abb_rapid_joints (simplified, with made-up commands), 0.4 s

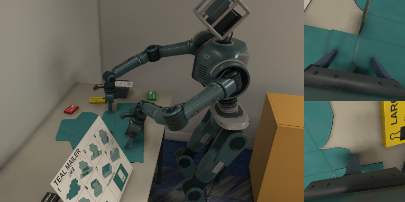R joints 74 20 -97 48 86 -72 31, 591 -194 12, 0 -2 -100, -2 -100 2, 0. L joints 71 33 -101 100 45 -65 80, 495 119 18, 41 -1 -91, -1 -100 0, 104. Torso joints 425. Base. Camera 499 1433 986, -8 -87 -49, -100 8 3
T_ROB_R: MoveAbsJ [74.4,19.7,-97.0,48.2,86.1,-71.6,31.2], v10, fine, tool0;
T_ROB_R: g_MoveTo 0.0;
T_ROB_L: MoveAbsJ [70.8,33.2,-101.4,99.6,44.7,-65.4,79.8], v10, fine, tool0;
T_ROB_L: g_MoveTo 103.8;
Set_torso [424.5];
Set_base [0.0,0.0,0.0];

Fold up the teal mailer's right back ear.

T_ROB_R: MoveAbsJ [75.7,20.0,-96.4,49.9,86.4,-73.0,32.0], v40, fine, tool0;
T_ROB_R: g_MoveTo 0.3;
T_ROB_L: MoveAbsJ [69.3,32.7,-102.1,98.2,43.1,-63.9,80.6], v30, fine, tool0;
Set_torso [423.6];
Set_base [-0.1,0.1,0.0];
